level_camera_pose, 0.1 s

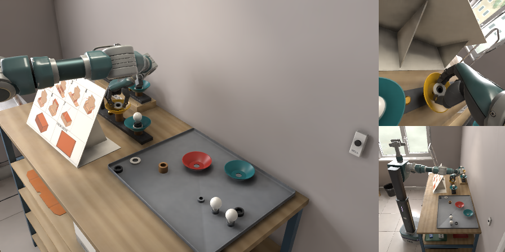R -282 684 1296, -13 98 11, -99 -13 -6, 31, tips 16 19 125, 24 64 126, 7 66 125, -10 42 60, -22 41 54. Base. Camera 787, 2 52 86, 100 -3 0
R429671574487598511401487494031t500500500i500500500m500500500r500500500l500500500 B500500500

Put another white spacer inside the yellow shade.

R429672575491599507401492493016t501507499i499497499m500496499l501500499
